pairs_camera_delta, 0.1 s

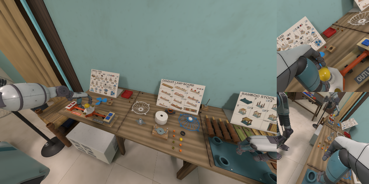R 551 316 462, 1 80 60, -91 -24 33, 27, tips 21 25 154, 22 91 155, 9 55 92. L -489 119 866, 0 80 60, -48 52 -70, 51, tips 21 -22 153, 34 -93 154, 9 -94 154. Base. Camera 1550, 0 -80 -60

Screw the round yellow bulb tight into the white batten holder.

R: position x=+0 y=+0 z=-1 rotation rx=+0.0 ry=+0.0 rz=-0.2 grip=+1 thumb thumb_x=+1 thumb_y=+0 thumb_z=+0 index index_x=+0 index_y=+0 index_z=+0 middle middle_x=+0 middle_y=+0 middle_z=-1 | L: position x=+1 y=-1 z=+0 rotation rx=+0.5 ry=-8.4 rz=-6.3 grip=-1 thumb thumb_x=+0 thumb_y=+1 thumb_z=+0 index index_x=+0 index_y=+1 index_z=+0 middle middle_x=+0 middle_y=-1 middle_z=-1 | base forward=+0 left=+0 turn_left=+0.0
